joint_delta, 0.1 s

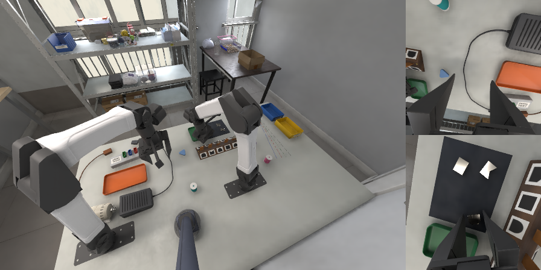R joints 21 18 113 47 106 -97, 411 -261 16, 13 -25 -96, -89 -46 0, 39. L joints 47 15 88 73 90 45, 261 40 116, 4 -5 -100, 3 100 -5, 75. Camera -88 -28 641, 60 -23 -76, -36 -93 0

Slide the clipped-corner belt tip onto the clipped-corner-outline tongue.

R502500501499504502475
